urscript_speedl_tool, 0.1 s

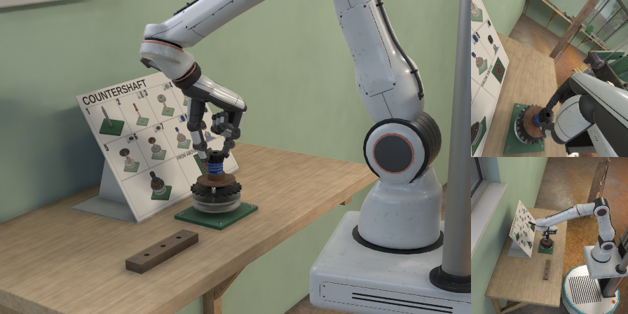R -54 501 1647, -1 100 1, 85 1 53, 19, tips 18 38 176, 22 92 178, 9 64 89, -14 61 79, -31 59 72. Base. Camera 652, -1 30 95, 100 2 0

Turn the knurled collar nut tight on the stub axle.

speedl(in_tool([0.004, -0.007, -0.012, 0.00, 0.00, 0.00]), a=5)
rq_move(220)
set_thumb([0.000, 0.000, 0.000])
set_index([0.001, 0.012, 0.000])
set_middle([0.000, 0.000, 0.000])
set_ring([0.000, 0.000, 0.000])
set_little([0.000, 0.000, 0.000])
set_base([0.000, 0.000, 0.00])
